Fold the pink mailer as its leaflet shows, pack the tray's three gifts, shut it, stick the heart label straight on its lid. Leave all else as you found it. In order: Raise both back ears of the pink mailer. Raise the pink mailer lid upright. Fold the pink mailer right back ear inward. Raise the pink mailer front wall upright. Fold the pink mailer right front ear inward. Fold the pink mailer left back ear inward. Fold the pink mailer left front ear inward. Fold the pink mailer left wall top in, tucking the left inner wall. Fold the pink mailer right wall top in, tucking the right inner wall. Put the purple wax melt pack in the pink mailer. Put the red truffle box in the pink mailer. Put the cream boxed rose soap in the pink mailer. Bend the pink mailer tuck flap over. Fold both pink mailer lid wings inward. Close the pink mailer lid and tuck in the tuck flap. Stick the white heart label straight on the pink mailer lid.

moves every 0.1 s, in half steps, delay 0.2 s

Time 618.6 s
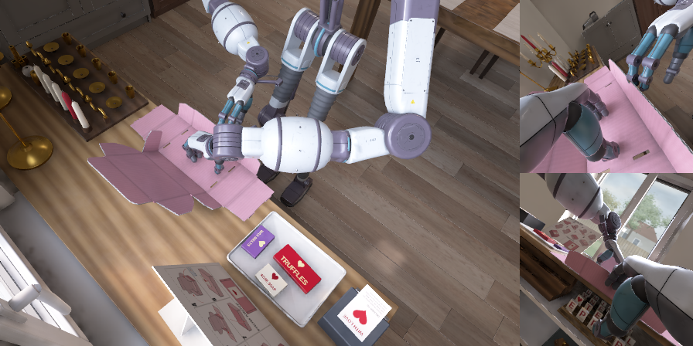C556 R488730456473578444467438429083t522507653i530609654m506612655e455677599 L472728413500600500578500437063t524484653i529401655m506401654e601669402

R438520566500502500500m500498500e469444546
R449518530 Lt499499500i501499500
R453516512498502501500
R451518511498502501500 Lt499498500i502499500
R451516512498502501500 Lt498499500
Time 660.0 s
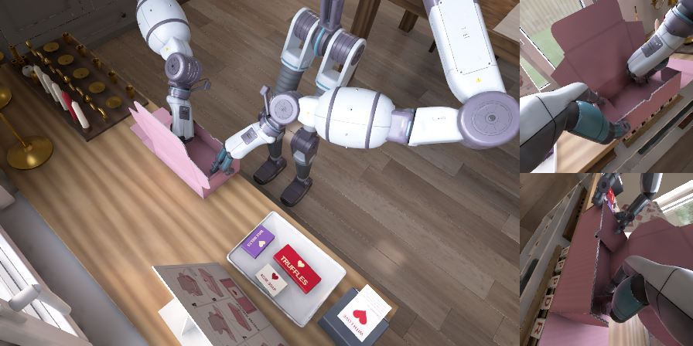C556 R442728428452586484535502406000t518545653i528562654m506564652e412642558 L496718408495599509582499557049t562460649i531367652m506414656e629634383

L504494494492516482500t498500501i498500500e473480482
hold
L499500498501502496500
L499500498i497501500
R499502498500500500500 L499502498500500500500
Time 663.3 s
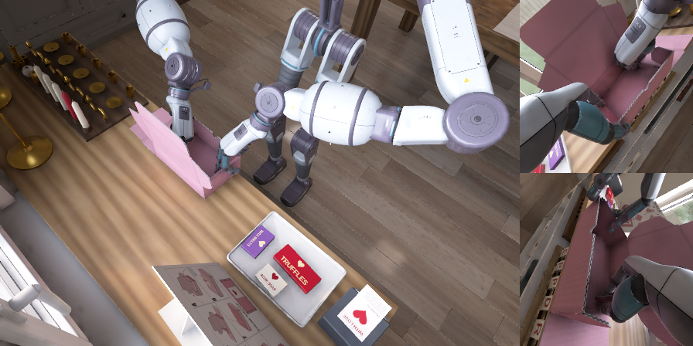C556 R442728428453587484535502406000t518545653i528563654m506564653e412643558 L498717407512599499588490546044t561461650i528370653m505423656e619631378

Lm501511494
Lm501511494
Lm501511493
Li498501500m500510493
Lm500510492
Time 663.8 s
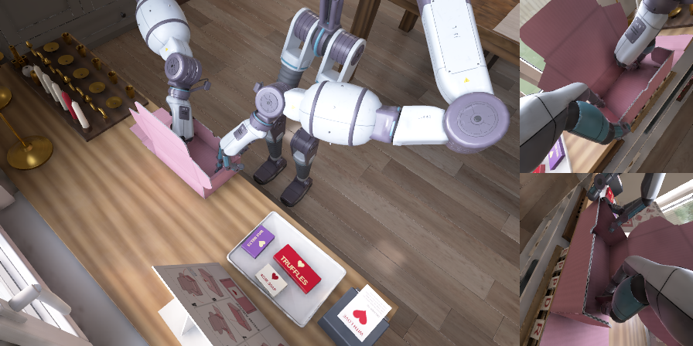C556 R442728428453587484535502406000t518545653i528563654m506564653e412643558 L498717407512599499588490546034t561461651i528371654m507442647e619631378

Lm499509492
Lm499509492
Lm501509491
Lm501508491
Lm501496500
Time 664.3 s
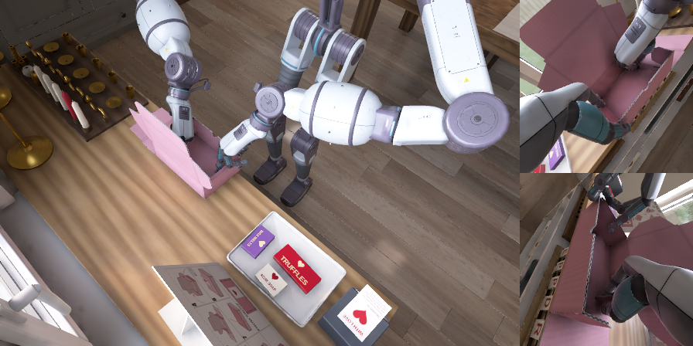C556 R442728428453587484535502406000t518545653i528563654m506564653e412643558 L498717407512599499588490546026t561461650i528372654m506457635e619631378

Lm500503494
Lt501500499m500506492
Lm500507491
Lm500504492
Lt501499499
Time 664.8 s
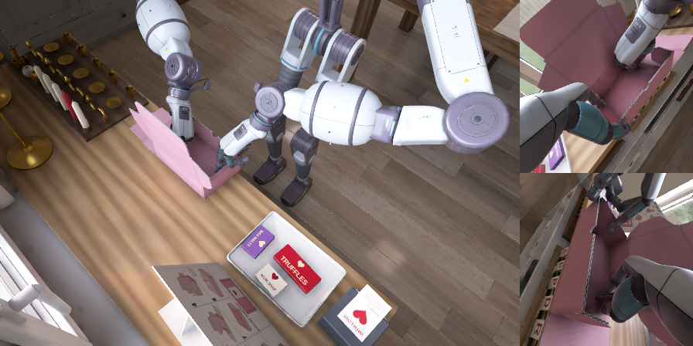C556 R442728428453587484535502406000t518545653i528563654m506564653e412643558 L498717407512599499588490546023t561461650i528372654m507465624e619631378

Lm500501495
Lt501499500m500501496
Lt501500500m500500496
Lt501500500m500500496
Lm500500496
Lt501500499m500500496
Lm500500496
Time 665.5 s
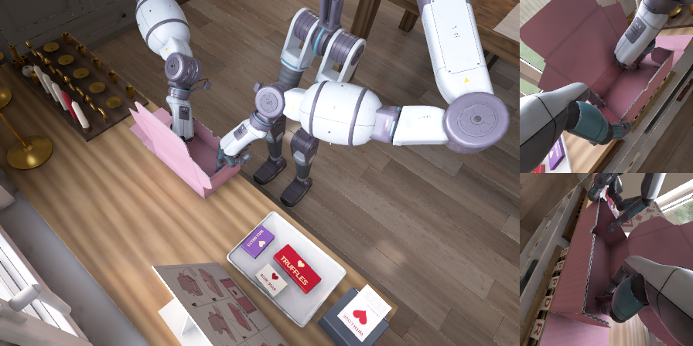C556 R442728428453587484535502406000t518545653i528563654m506564653e412643558 L498717407512599499588490546021t563460649i528372654m507467613e619631378

L501502497m500499496
L496500501499488490500t501499500m500499497
L490498508498476482500t501499500m500499497
L484498510496472476500m500499496
L482498510496470476500m500499496
L482498508496470476500t501504500m500499496
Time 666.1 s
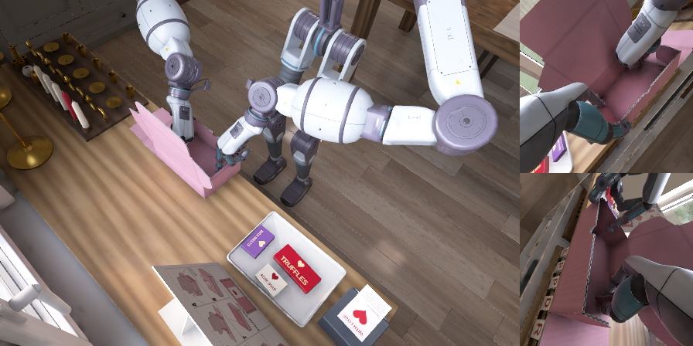C556 R442728428452587484535502406000t518545653i528562654m506564652e412643558 L497716408519598500582484555021t565460648i528372654m507466606e614633378

L484498510496470476500m500499497e415518504
L484498510495472474500m500499496
L484498510496474476500t501499499m500499496
L492508503499482484500m500499496
L501518496t502498499m500499497
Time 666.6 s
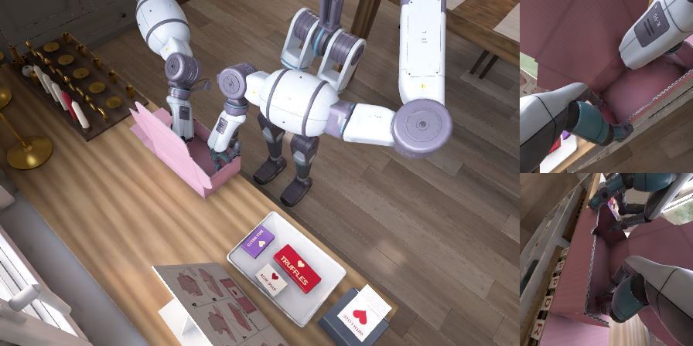C556 R442728428453587484535502406000t518545653i528562654m506564652e412643558 L493714411538592503562472573027t565466649i528373654m508464600e594639379

L506518492
Lt508498497i497500500m500498497
Lm500498497
L502508495t507498497m500498497
Lt504498498m500498497
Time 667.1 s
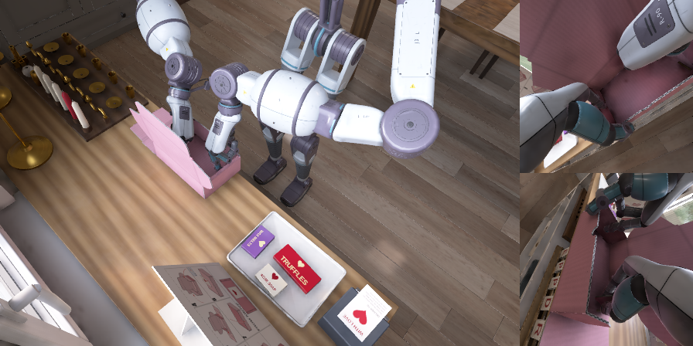C556 R442728428453587484535502406000t518545653i528563654m506564653e412643558 L493716412542591505558470576027t570466648i530375655m508462595e589641380

L502510493t501498499m500498497
L502516493t498498501m500498497
L502522495
L502524495
L502526493
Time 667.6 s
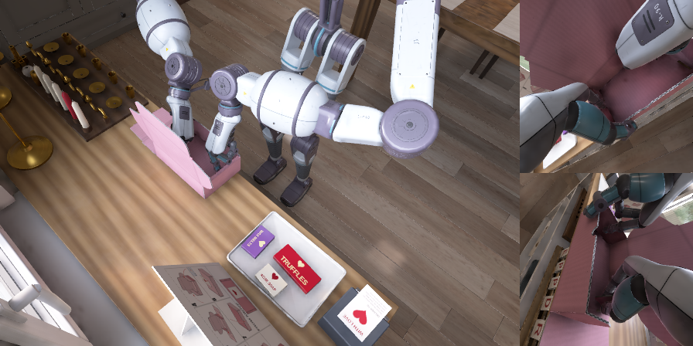C556 R442728428453587484535502406000t518545652i528563654m506564653e412643558 L493717412542591505558470576029t574466646i529374655m508459591e589641380

L502528495t501499500m500498498
Lt503498499
Lt504498498m500498500
L507524496t504497497
Lt503497498
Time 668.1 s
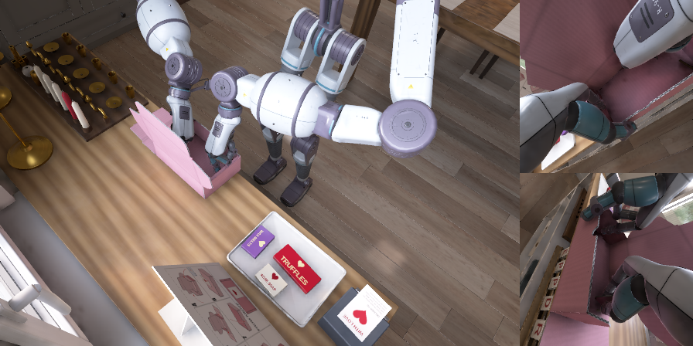C556 R442728428453587484535502406000t518546652i528563654m506564653e412642558 L492719411541591503558472577029t573467647i529376655m508459585e588642381

L507524496t501497499
L507528496
L507532496
hold
hold
Lt498496500
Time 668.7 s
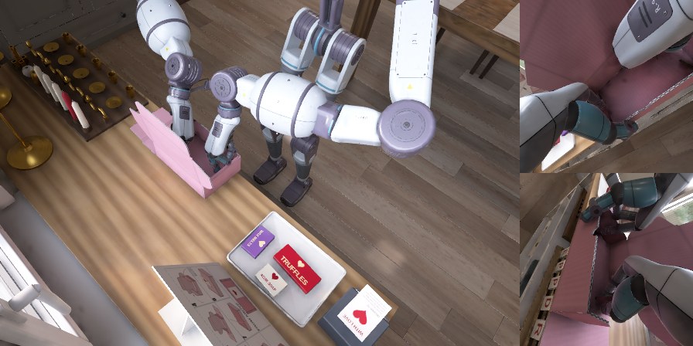C556 R442728428453587484535502406000t518546652i528563654m506565653e412643558 L492720411541591502558472577030t574468647i528377655m509459584e588643381

Lt496497501
Lt495497501m500499502
L510528492t495498501
L512530492
Lt500497500
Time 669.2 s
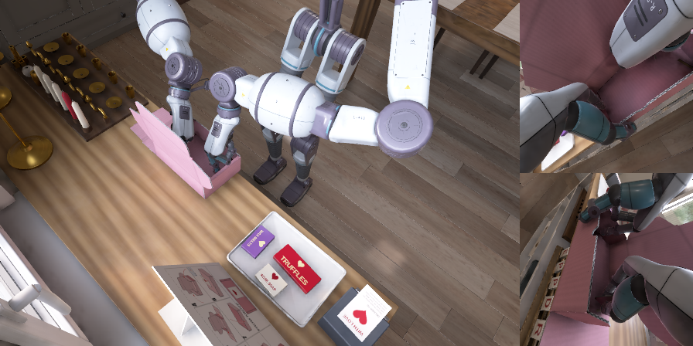C556 R443728428453587484535501406000t518546652i528563654m506565653e412643558 L492720412541591502558472577029t571467648i527375655m508460583e587643382

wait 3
L513534494
L513540494
hold
L514536493m500499503
Lt499499500
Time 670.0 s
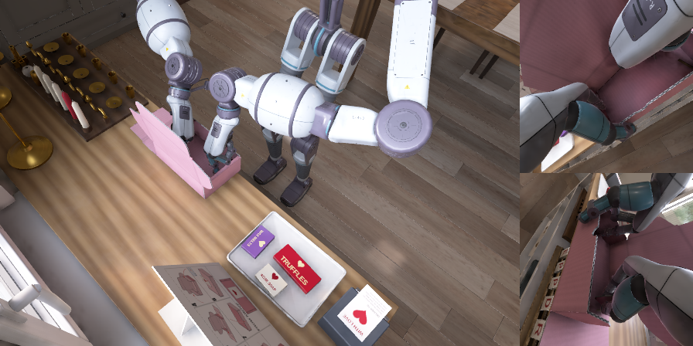C556 R443728428453587484535502406000t518546652i528563654m506564653e412643558 L491721412541591501558472577030t570468649i526375655m509461582e587644382

Lt498501500
L509520489
L509526489t500501500
L509532490t502501500e508502499
hold
hold
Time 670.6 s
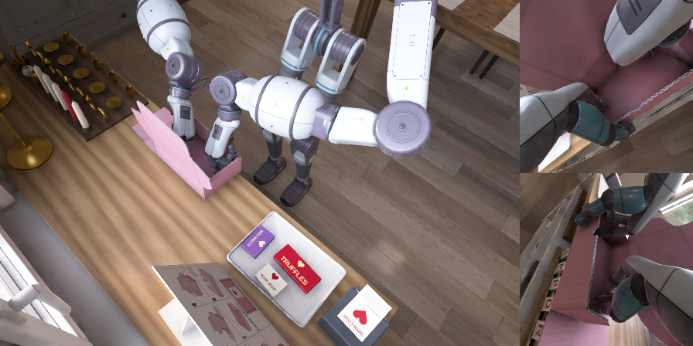C556 R443728428453587484535502406000t518546652i528563654m506564652e412643558 L492724412541591502558472577028t568467648i525376655m509461583e587645382

Lt501501500
Lm500499502
Lt500502500
L509518490t500502500
L509508490t497502501
L505498490508498493500t496502501m500499502
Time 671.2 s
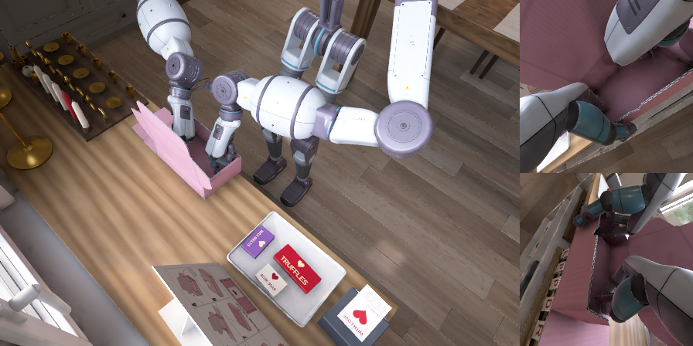C556 R443728428453587484535501406000t518546652i528563654m506564652e412643558 L492724412539592501558474577029t571468648i524377655m509460583e588644382

L505494490t496501501i501500500
hold
Li499502501
Lm500500499
R499502498500500500500 L499502498500500500500
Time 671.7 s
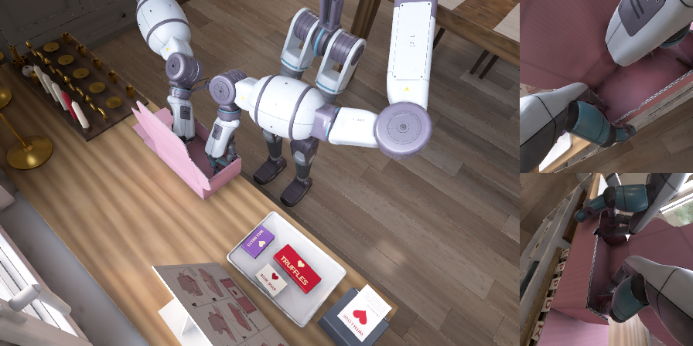C556 R443728428453587484535502406000t519546653i528563654m506564652e412643558 L492722412542591503558470576034t567471649i527375655m508459586e587644381

Li499500500
Lm501500500
hold
Lm500500501
Li500499500
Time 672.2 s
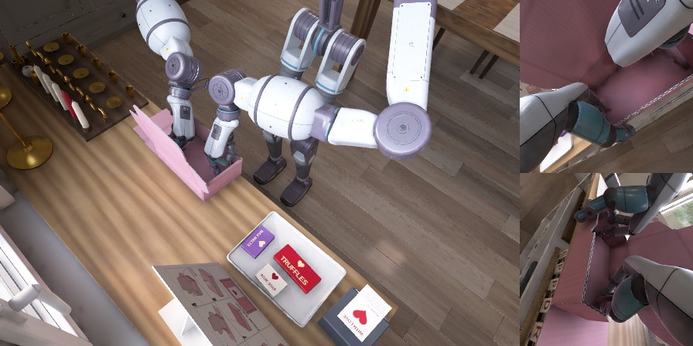C556 R443727427453587483535501406000t519546653i529562654m506565653e412643558 L492722411542590503558470576033t566471649i526376655m508459585e587643381

R502512506502500499500 L503504501
R499528511504500501500 L504496501502498499500
R499538515 L504488501
R497536516504502501500 L503484501502500499500
R496536514 L500484500502504499500
